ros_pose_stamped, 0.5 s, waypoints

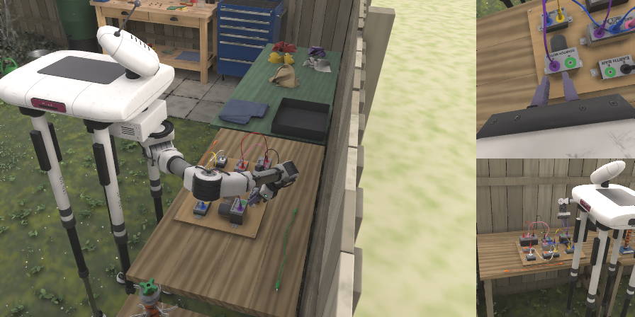R 619 57 949, -59 -1 -80, -1 100 0, 25. Base. Camera 868 -1113 1984, -21 79 -57, 96 29 4
pose: {position: {x: 0.6188, y: 0.0569, z: 0.9487}, orientation: {x: 0.006, y: -0.950, z: 0.004, w: 0.313}}
gripper: {position: 0.0255}
base: {forward: 0.0000, left: 0.0000, turn_left: 0.000}

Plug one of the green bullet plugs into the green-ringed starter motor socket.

pose: {position: {x: 0.7030, y: 0.1274, z: 0.9551}, orientation: {x: 0.209, y: -0.963, z: 0.034, w: 0.165}}
base: {forward: 0.0001, left: 0.0000, turn_left: 0.000}
